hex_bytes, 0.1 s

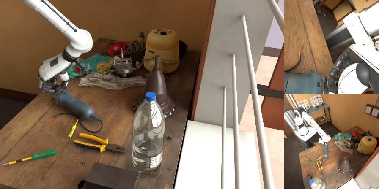R -380 684 1009, -12 96 26, -93 -1 -37, 0, tips 24 56 156, 26 78 158, 9 62 105, -14 57 94, -31 55 85. Base. Camera 1511, 2 56 83, 100 -3 0

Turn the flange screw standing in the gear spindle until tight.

8027FE805885801994FFF80A8167EE80A7EB7EF8027F67D48027FB7E180980C7DE800800800
